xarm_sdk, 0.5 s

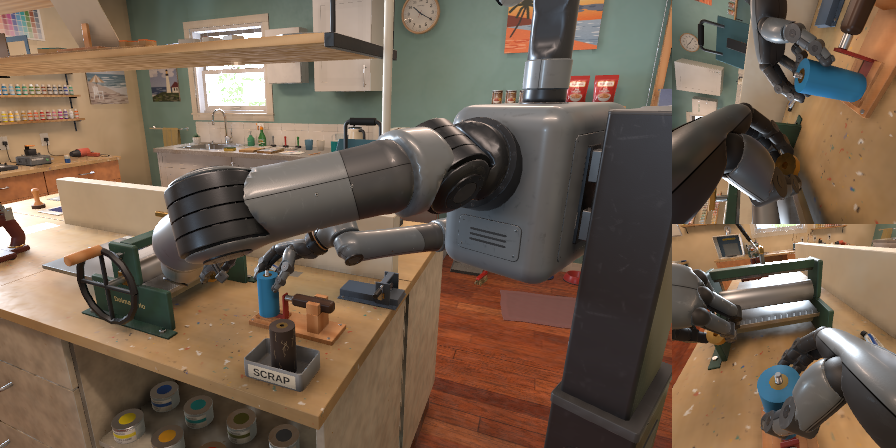R 561 195 105, 5 65 -76, 100 -7 0, 56, tips 17 10 124, 27 82 125, 6 83 125, -13 40 65. L 612 311 142, 60 10 -79, -29 95 -11, 23, tips 17 -25 124, 25 -65 125, 6 -65 124, -14 -43 56. Base. Camera -234 692 529, 71 -64 -29, -67 -74 -1
right.set_servo_cartesian([561.3, 195.0, 104.8, 180.0, -40.9, 85.8])
right.set_gripper_position(496)
right.move_thumb(17.0, 10.2, 123.8)
right.move_index(26.8, 82.5, 124.6)
right.move_middle(5.6, 83.0, 125.0)
right.move_ring(-13.1, 40.0, 65.3)
left.set_servo_cartesian([612.3, 311.1, 142.0, -172.3, 37.0, -158.1])
left.set_gripper_position(205)
left.move_thumb(17.3, -25.3, 123.8)
left.move_index(25.2, -65.3, 124.9)
left.move_middle(5.6, -64.6, 124.1)
left.move_ring(-13.6, -43.0, 56.0)
base.move(0.0, 0.0, 0.0)

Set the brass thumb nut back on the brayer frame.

right.set_servo_cartesian([560.9, 190.2, 128.5, 180.0, -40.9, 85.8])
right.set_gripper_position(583)
right.move_thumb(17.0, 5.2, 123.8)
right.move_index(27.8, 87.5, 124.6)
right.move_middle(5.6, 88.1, 125.0)
right.move_ring(-13.2, 40.4, 66.8)
left.set_servo_cartesian([611.6, 308.4, 142.7, -171.1, 35.8, -154.9])
left.set_gripper_position(67)
left.move_thumb(20.3, -54.3, 113.8)
left.move_index(24.2, -49.3, 119.9)
left.move_middle(5.6, -52.6, 119.1)
left.move_ring(-13.6, -43.0, 57.0)
base.move(0.1, 0.0, 0.0)
